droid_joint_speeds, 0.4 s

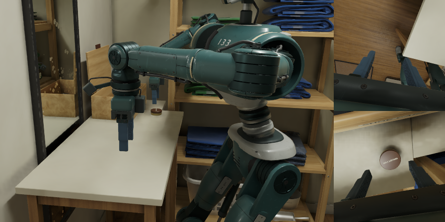R joints 54 115 -87 108 92 -59 13, 199 -589 83, -4 -6 -100, -33 -94 7, 79. L joints 103 57 -99 107 -82 89 -148, 441 258 217, 0 -1 -100, -30 -95 1, 60. Torso joints 409. Base. Camera 527 1046 542, -22 -93 -30, -97 22 2

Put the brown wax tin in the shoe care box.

[-0.01, 0.00, -0.04, 0.01, -0.02, 0.05, 0.01, 0.28, 0.00, 0.00, 0.00, 0.00, 0.00, 0.00, 0.00, 0.46, 0.000, 0.000, 0.000, 0.000]
